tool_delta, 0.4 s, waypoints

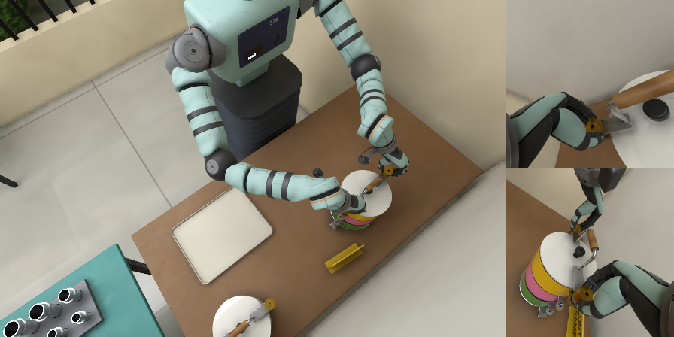R 231 816 246, 0 100 0, 100 0 1, 20, tips 12 24 104, 18 57 106, 3 56 105. L 371 814 364, 1 100 0, -93 1 37, 20, tips 13 -23 104, 18 -56 106, 3 -56 105. Base. Camera 1020, -5 90 43, 100 6 0

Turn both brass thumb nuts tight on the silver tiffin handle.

R500501500501500572485t502512496i499491497m500496499 L500500500499500571483t501487496i499512497m500506498 B500500500
